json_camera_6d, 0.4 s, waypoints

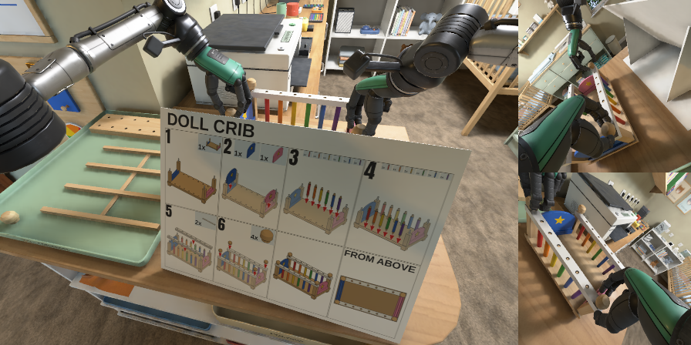R 208 -90 496, 4 70 71, -11 -70 70, 33, tips 15 22 124, 23 70 125, 6 71 125, -10 41 64, -22 39 59. L -67 -144 562, 5 69 72, -98 -12 18, 20, tips 15 -28 124, 24 -64 125, 6 -63 125, -10 -43 56, -22 -42 51. Base. Head 11 34. Camera 454, -4 -70 -71
{"right": {"position": [0.208, -0.090, 0.496], "rotation": [-0.994, 0.102, -0.047, -0.105, -0.703, 0.703], "gripper": 0.033, "thumb": [0.015, 0.022, 0.124], "index": [0.023, 0.070, 0.125], "middle": [0.006, 0.071, 0.125], "ring": [-0.010, 0.041, 0.064], "little": [-0.022, 0.039, 0.059]}, "left": {"position": [-0.067, -0.144, 0.562], "rotation": [-0.214, 0.714, -0.667, -0.976, -0.123, 0.181], "gripper": 0.020, "thumb": [0.015, -0.028, 0.124], "index": [0.024, -0.064, 0.125], "middle": [0.006, -0.063, 0.125], "ring": [-0.010, -0.043, 0.056], "little": [-0.022, -0.042, 0.051]}, "base": [0.000, 0.000, 0.000], "head": [0.199, 0.599]}

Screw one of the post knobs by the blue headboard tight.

{"right": {"position": [0.208, -0.091, 0.497], "rotation": [-0.994, 0.097, -0.041, -0.097, -0.697, 0.710], "gripper": 0.016, "thumb": [0.015, 0.032, 0.124], "index": [0.023, 0.060, 0.125], "middle": [0.006, 0.061, 0.125], "ring": [-0.010, 0.040, 0.066], "little": [-0.021, 0.039, 0.059]}, "left": {"position": [-0.067, -0.144, 0.562], "rotation": [-0.213, 0.714, -0.667, -0.976, -0.123, 0.180], "gripper": 0.005, "thumb": [0.017, -0.044, 0.120], "index": [0.023, -0.057, 0.123], "middle": [0.006, -0.057, 0.123], "ring": [-0.010, -0.043, 0.056], "little": [-0.022, -0.042, 0.051]}, "base": [0.000, 0.000, 0.000], "head": [0.199, 0.599]}
